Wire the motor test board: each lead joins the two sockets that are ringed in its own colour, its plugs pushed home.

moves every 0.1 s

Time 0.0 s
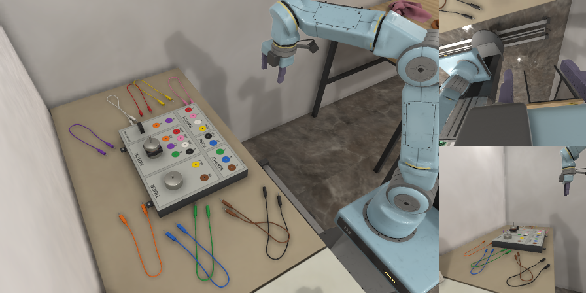C548 R536646447499600500451500587072e604599402

hold
B500496500
B500484500
B500469500
B500457500
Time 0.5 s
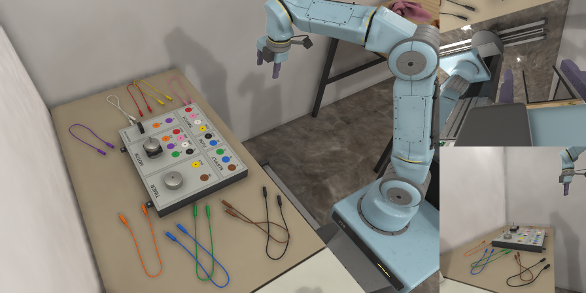C548 R532646455499600500451500587072e601599407

B500449500
B500445500
B500447500
B500453500
B500464500
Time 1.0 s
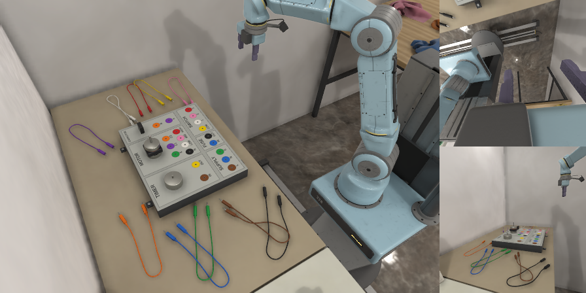C548 R519646479500600499451500587072e587599432

B500478500
hold
hold
R500502494501496499460 B500500500
R499506490502492497460
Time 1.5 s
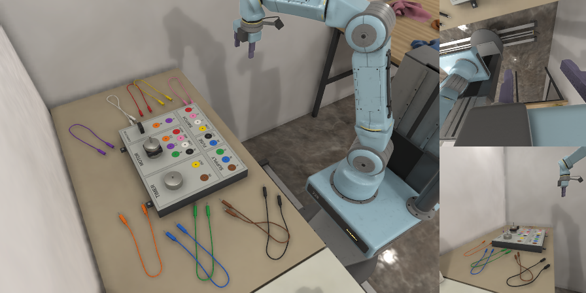C548 R517647481501600500448500585070e584599436

R497510480503488495460
R497513470505485494460
R496516465506483493469
R496517465506483493500
R495517465506483494500
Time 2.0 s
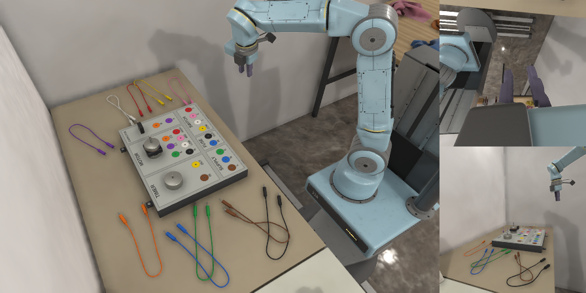C548 R515655464511599512426500567022e585598431

R495517464506483495500
R496516465506483496500
R496516465507483496500
R496517464507483496500
R495518465507483496500
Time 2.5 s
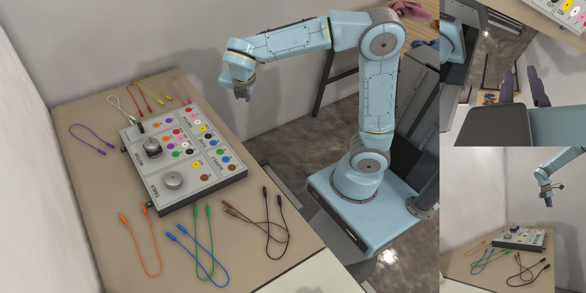C548 R513664445512595529408500540022e585597424

R496517466508483497500
R495518465508483498500
R495518464508483498500
R495518465508483498500
R496518466508483499500
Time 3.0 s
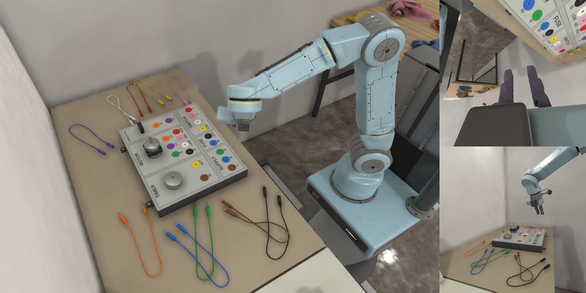C548 R510674426504589546400500508022e582598419

R496519466508483500500
R495520467508483501500
R495521466508483501500
R496521467508484501500
R496522467508483502500
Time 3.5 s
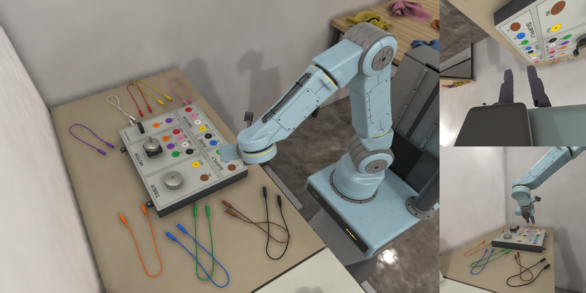C548 R508685408486580558403500477022e576600413

R496524469508483502500e482508488
R496525470507483503500
R495527472507483503500
R497528472507483504500
R497530475507483504500
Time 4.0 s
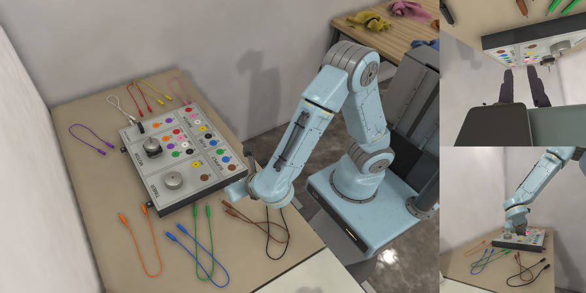C548 R506700392462570560415500447022e565606404

R497532479507483504500
R496534480506483505500
R497535481506483506500
R498536484506483506500e476523477
R498536488505484506500
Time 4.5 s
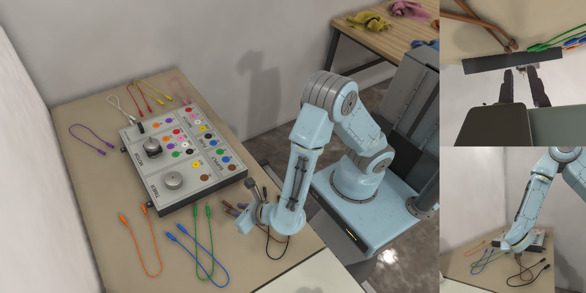C548 R504719382437558552436500423022e553616391

R499529494503487505500
R500520498502490503500
R500511500501494502500
R500506501501498501500
R500502500
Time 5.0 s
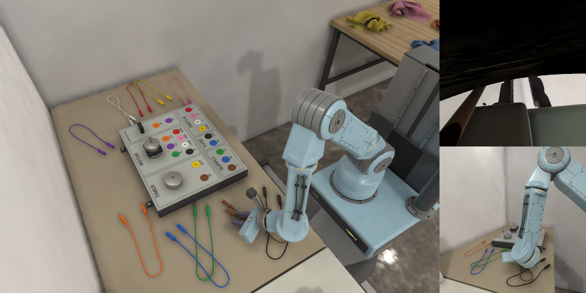C548 R504727381428553546446500416022e547623385

hold
hold
hold
hold
hold
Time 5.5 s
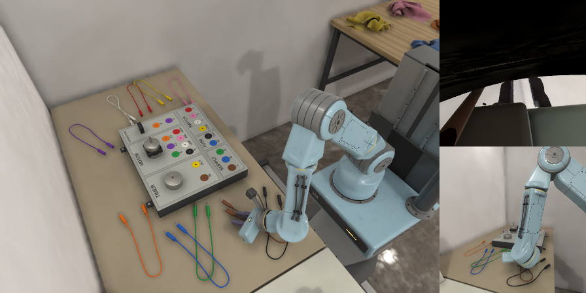C548 R503727381428553546446500416022e547623385

hold
R496496506500499500500
R492494511500498500500
R490500512500497500500
R491508510500497500500
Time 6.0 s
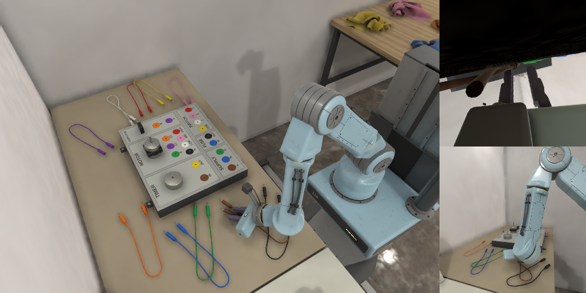C548 R500726385427553543449500414022e547622388

R494510507
R497508503500499500500
R499505501
hold
R499504501500500499490
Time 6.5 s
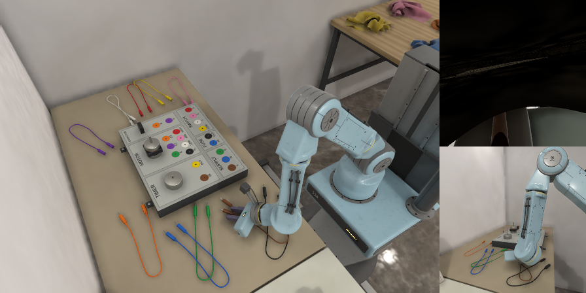C548 R499728386426552542450499413022e545624388

R499504501500500499490
R499504501500500499490
R499504501500500499486
hold
hold
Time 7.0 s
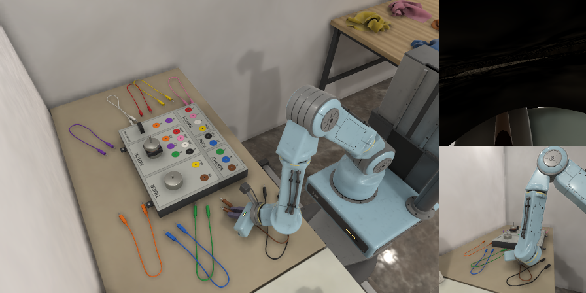C548 R499728386426552542450499413011e545624388

hold
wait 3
R500502501
R500499500
R500492499498502496500
R499485499496504493500
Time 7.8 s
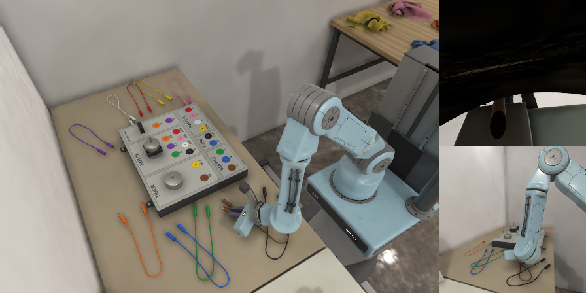C548 R499727386428555543449500414011e546622390

R498481500494506490500
R496481500492508488500e514481527
R494481502490509487500e511484529
R491483505489509487500
R490485508489509487500
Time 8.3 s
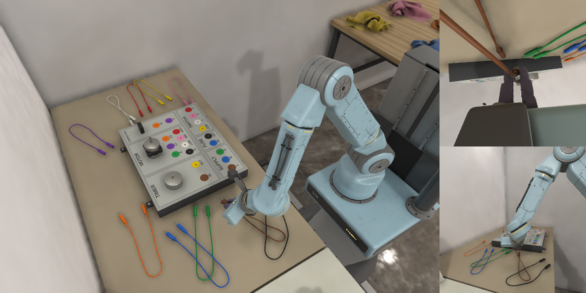C548 R496717387448575541437500422011e553613403

R489487509489509487500
R487487510488509487500
R487488511487509488500
R487490512487509489500
R488490513487509489500
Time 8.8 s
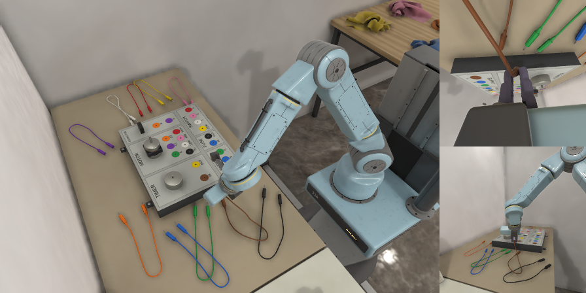C548 R490710393474592528425499434011e553612417

R488491513487509489500
R487491513487509489500
R487492513487509490500
R487493514486509491500
R487493516485509491500
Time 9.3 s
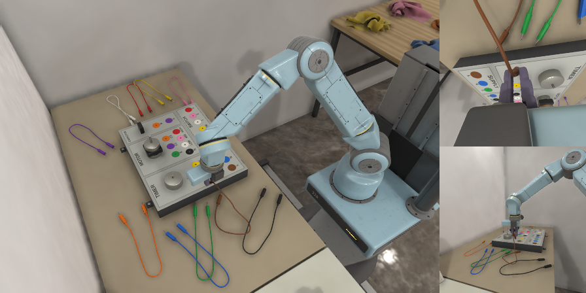C548 R483705400495600506415500447011e548616431

R487494516485509491500
R488497515485509492500
R488499515485509493500e490518530
R489503515485509493500
R492508513484509494500
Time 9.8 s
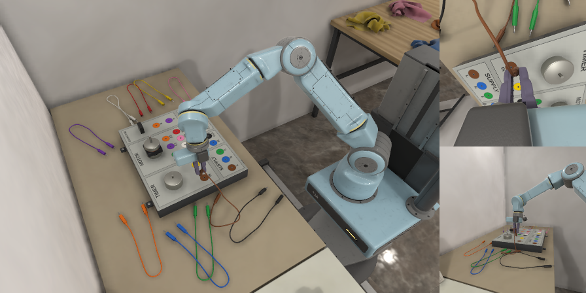C548 R476704408509597477407500462010e543625447

R495512509484509494500
R497513507485509495500
R498512504487508496500
R499508502491505498500
R500505501495503499500
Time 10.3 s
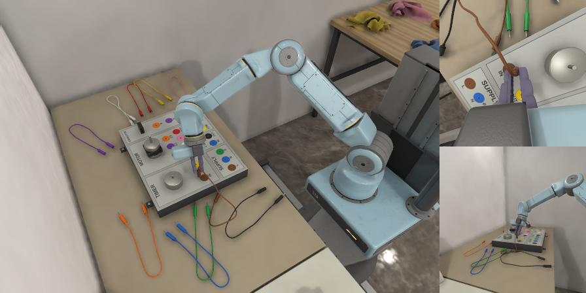C548 R475709412512587452403500476010e541634459

R500506500
hold
hold
hold
R500504500499499499500
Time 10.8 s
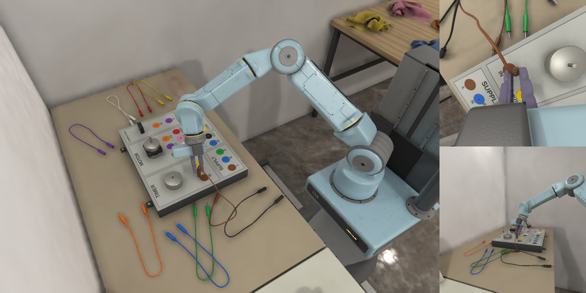C548 R475709412511586450403499477011e541635460

R500502501497499498500
R505500502498500499500
R510498502
R511496501
R507497501
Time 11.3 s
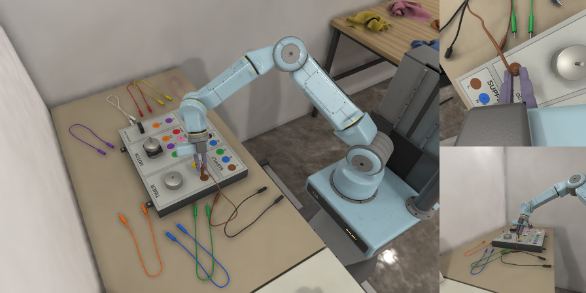C548 R478708412513584448403500477011e543634462

R504498501
hold
hold
hold
hold
R501501500499500500500
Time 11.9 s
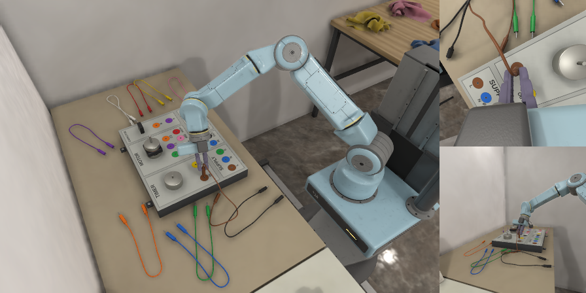C548 R479707413513584448403500477011e544633462

R501501500498500500500
R500503501
R500505500
R500506500
R501506500
